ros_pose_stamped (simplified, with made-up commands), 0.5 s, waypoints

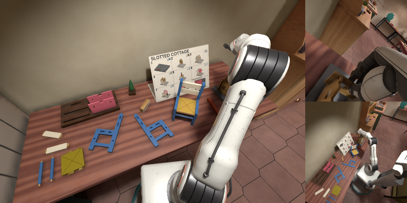R 623 -492 140, -6 -9 -99, 21 -97 7, 0, tips 21 55 176, 34 75 178, 7 76 177, -14 61 80, -31 59 72. Base. Camera 17 147 726, 63 -6 -78, -10 -99 0
pose: {position: {x: 0.6228, y: -0.4919, z: 0.1398}, orientation: {x: 0.993, y: 0.106, z: -0.036, w: 0.039}}
gripper: {position: 0.0000}
thumb: {thumb_x: 0.0208, thumb_y: 0.0549, thumb_z: 0.1762}
index: {index_x: 0.0341, index_y: 0.0750, index_z: 0.1785}
middle: {middle_x: 0.0067, middle_y: 0.0762, middle_z: 0.1772}
ring: {ring_x: -0.0144, ring_y: 0.0607, ring_z: 0.0796}
little: {little_x: -0.0309, little_y: 0.0592, little_z: 0.0722}
base: {forward: 0.0000, left: 0.0000, turn_left: 0.000}

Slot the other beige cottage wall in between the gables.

pose: {position: {x: 0.6215, y: -0.4914, z: 0.1250}, orientation: {x: 0.993, y: 0.107, z: -0.037, w: 0.039}}
thumb: {thumb_x: 0.0247, thumb_y: 0.0898, thumb_z: 0.1612}
index: {index_x: 0.0289, index_y: 0.0552, index_z: 0.1699}
middle: {middle_x: 0.0070, middle_y: 0.0595, middle_z: 0.1683}
ring: {ring_x: -0.0148, ring_y: 0.0605, ring_z: 0.0797}
little: {little_x: -0.0301, little_y: 0.0588, little_z: 0.0731}
